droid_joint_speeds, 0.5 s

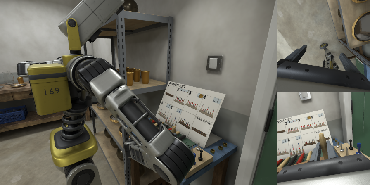R joints 28 50 -98 115 -67 -96 -64, 379 -229 103, 98 -19 7, -19 -98 0, 20. L joints 94 139 -106 134 -102 83 -133, 120 471 144, 0 0 -100, 78 -63 0, 110. Torso joints 486. Base. Camera -79 -628 482, 54 80 -28, 83 -56 -2

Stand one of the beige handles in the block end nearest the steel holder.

[-0.03, -0.03, 0.00, -0.09, -0.01, 0.01, 0.06, 1.00, 0.00, 0.00, 0.00, 0.00, 0.00, 0.00, 0.00, 0.00, 0.000, 0.000, 0.000, 0.000]
